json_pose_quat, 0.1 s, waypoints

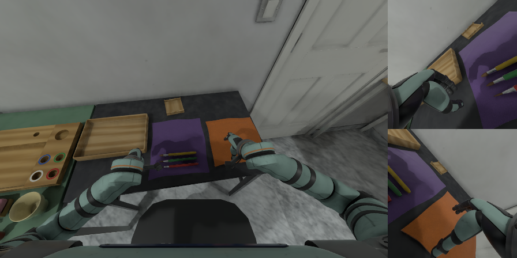R 370 -147 868, 5 1 -100, 99 15 5, 81, tips 13 -10 103, 18 89 104, 3 90 105. L 325 209 843, 2 1 -100, -90 -44 -2, 23, tips 13 -22 104, 18 -57 106, 4 -57 105. Base. Head 0 50. Camera 118 0 1385, 56 0 -83, 0 -100 0
{"right": {"position": [0.370, -0.147, 0.868], "rotation": [0.016, 0.651, 0.759, 0.020], "gripper": 0.081, "thumb": [0.013, -0.010, 0.103], "index": [0.018, 0.089, 0.104], "middle": [0.003, 0.090, 0.105]}, "left": {"position": [0.325, 0.209, 0.843], "rotation": [0.008, -0.848, 0.530, -0.006], "gripper": 0.023, "thumb": [0.013, -0.022, 0.104], "index": [0.018, -0.057, 0.106], "middle": [0.004, -0.057, 0.105]}, "base": [0.000, 0.000, 0.000], "head": [-0.001, 0.874]}

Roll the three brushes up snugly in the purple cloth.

{"right": {"middle": [0.003, 0.089, 0.105]}, "left": {"thumb": [0.013, -0.022, 0.105], "middle": [0.003, -0.057, 0.105]}, "base": [-0.005, 0.007, 0.087]}
